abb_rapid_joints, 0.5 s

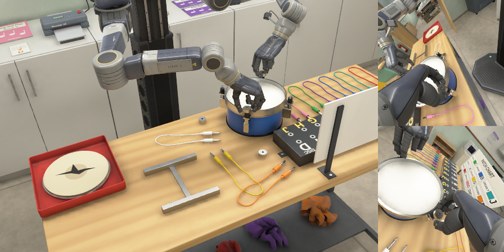R joints 21 84 -85 79 92 -58 -14, 522 40 136, 0 -1 -100, 34 94 -1, 30, tips 14 24 124, 24 69 125, 6 70 126, -10 41 60, -21 40 55. L joints 79 88 -91 108 120 -71 -63, 364 232 134, -1 -1 -100, -7 100 -1, 19, tips 16 -31 124, 23 -64 125, 6 -65 125, -10 -41 58, -21 -41 52. Torso joints 594. Base. Camera 1361 -614 866, -71 37 -60, 50 86 -6
T_ROB_R: MoveAbsJ [21.0,84.5,-85.3,79.5,91.6,-57.5,-14.1], vmax, fine, tool0;
T_ROB_R: g_MoveTo 29.6;
T_ROB_R: Set_thumb [14.5,24.5,124.3];
T_ROB_R: Set_index [23.8,68.6,125.0];
T_ROB_R: Set_middle [6.3,69.6,125.6];
T_ROB_R: Set_ring [-10.1,41.2,59.7];
T_ROB_R: Set_little [-21.4,39.8,55.4];
T_ROB_L: MoveAbsJ [79.2,87.8,-91.2,108.0,120.4,-70.6,-62.9], vmax, fine, tool0;
T_ROB_L: g_MoveTo 18.9;
T_ROB_L: Set_thumb [15.9,-30.5,124.0];
T_ROB_L: Set_index [23.4,-64.0,124.6];
T_ROB_L: Set_middle [5.6,-64.8,125.5];
T_ROB_L: Set_ring [-9.6,-40.9,57.6];
T_ROB_L: Set_little [-21.5,-41.0,52.1];
Set_torso [593.9];
Set_base [0.0,0.0,0.0];

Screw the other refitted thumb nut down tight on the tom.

T_ROB_R: MoveAbsJ [3.0,83.2,-75.7,43.3,111.4,-91.9,-84.9], vmax, fine, tool0;
T_ROB_R: g_MoveTo 29.7;
T_ROB_R: Set_thumb [14.6,25.1,123.9];
T_ROB_R: Set_index [23.8,68.9,124.9];
T_ROB_R: Set_middle [6.3,69.7,125.5];
T_ROB_R: Set_ring [-10.0,40.3,66.0];
T_ROB_R: Set_little [-21.6,40.0,58.0];
T_ROB_L: MoveAbsJ [57.8,87.7,-90.2,92.0,123.5,-100.3,-104.4], vmax, fine, tool0;
T_ROB_L: g_MoveTo 4.1;
T_ROB_L: Set_thumb [15.2,-45.2,119.3];
T_ROB_L: Set_index [22.6,-58.1,122.9];
T_ROB_L: Set_middle [5.6,-55.9,122.2];
T_ROB_L: Set_ring [-10.2,-43.5,55.4];
T_ROB_L: Set_little [-21.6,-41.8,50.9];
